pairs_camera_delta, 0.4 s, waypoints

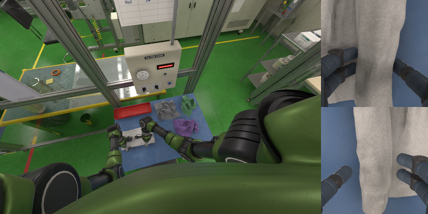R -133 280 932, -22 50 84, -23 -86 46, 58, tips 0 -38 145, 12 37 146, -12 37 147. L -268 325 955, 23 46 85, 23 83 -51, 40, tips 0 29 145, 12 -28 146, -12 -28 146. Base. Camera 1823, 0 -47 -88

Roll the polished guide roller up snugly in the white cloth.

R: position x=-1 y=+1 z=-4 rotation rx=-0.5 ry=+9.7 rz=+11.4 grip=-13 thumb thumb_x=+0 thumb_y=+8 thumb_z=+0 index index_x=+0 index_y=-8 index_z=+0 middle middle_x=+0 middle_y=-8 middle_z=+0 | L: position x=+0 y=+0 z=+0 rotation rx=+0.0 ry=-0.1 rz=+0.0 grip=-15 thumb thumb_x=+0 thumb_y=-9 thumb_z=-2 index index_x=+0 index_y=+7 index_z=-2 middle middle_x=+0 middle_y=+8 middle_z=-2 | base forward=+0 left=+0 turn_left=+0.0
